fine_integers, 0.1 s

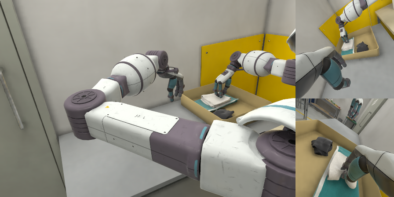R 898 -413 66, 0 9 -100, 6 99 9, 1, tips 19 43 154, 30 64 155, 6 65 156. L 780 7 220, 0 0 -100, -47 88 0, 46, tips 21 -25 153, 29 -91 154, 6 -91 154. Base. Camera -85 524 704, 83 -35 -44, -42 -90 -8
89841,-41273,6605,1004,31364,1448,149,1871,4277,15415,3014,6414,15523,551,6516,15588,78034,666,21969,7555,-30484,-14,4558,2122,-2510,15305,2929,-9105,15428,574,-9111,15422,0,0,0

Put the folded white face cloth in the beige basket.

89742,-41375,6705,994,31368,1442,0,2592,8124,13816,2852,4053,14368,689,5037,14820,78040,670,21960,7556,-30482,-13,4555,2117,-2459,15314,2929,-9106,15430,581,-9144,15425,6,-11,-3
